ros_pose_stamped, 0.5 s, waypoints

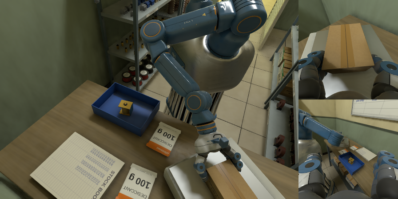R 459 -181 401, -10 98 -17, 99 11 5, 115, tips 0 -72 116, 15 70 117, -15 70 117. L 270 565 123, -4 83 -56, 100 4 -1, 83, tips 0 52 116, 15 -53 118, -15 -53 118. Camera 548 698 660, -21 -64 -74, -96 28 3
right_pose: {position: {x: 0.4592, y: -0.1813, z: 0.4011}, orientation: {x: -0.496, y: -0.581, z: -0.445, w: 0.468}}
right_gripper: {position: 0.1146}
right_thumb: {thumb_x: 0.0000, thumb_y: -0.0717, thumb_z: 0.1157}
right_index: {index_x: 0.0152, index_y: 0.0705, index_z: 0.1174}
right_middle: {middle_x: -0.0152, middle_y: 0.0705, middle_z: 0.1174}
left_pose: {position: {x: 0.2697, y: 0.5646, z: 0.1233}, orientation: {x: -0.612, y: -0.636, z: -0.323, w: 0.340}}
left_gripper: {position: 0.0826}
left_thumb: {thumb_x: 0.0000, thumb_y: 0.0523, thumb_z: 0.1160}
left_index: {index_x: 0.0155, index_y: -0.0534, index_z: 0.1177}
left_middle: {middle_x: -0.0151, middle_y: -0.0525, middle_z: 0.1175}

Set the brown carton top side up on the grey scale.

right_pose: {position: {x: 0.4592, y: -0.1815, z: 0.4010}, orientation: {x: -0.496, y: -0.581, z: -0.445, w: 0.468}}
left_pose: {position: {x: 0.2699, y: 0.5620, z: 0.1264}, orientation: {x: -0.612, y: -0.636, z: -0.323, w: 0.341}}
left_gripper: {position: 0.0940}
left_thumb: {thumb_x: 0.0000, thumb_y: 0.0607, thumb_z: 0.1157}
left_index: {index_x: 0.0151, index_y: -0.0610, index_z: 0.1175}
left_middle: {middle_x: -0.0154, middle_y: -0.0604, middle_z: 0.1173}
